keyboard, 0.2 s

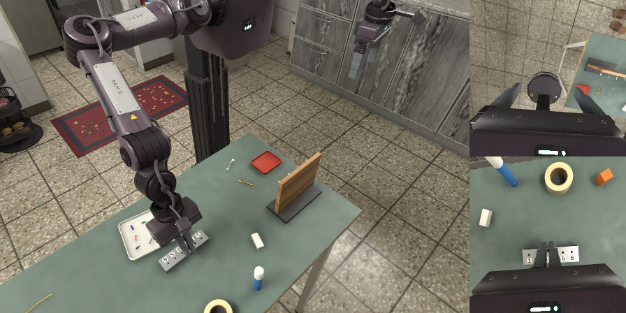R -116 665 346, 24 95 -21, -74 4 -67, 5. L 347 409 752, 0 100 0, -64 0 -77, 110. Camera 712, -1 71 70, 100 1 0

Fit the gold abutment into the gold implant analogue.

R> f1 w2 i6 j4 z2 L> s1
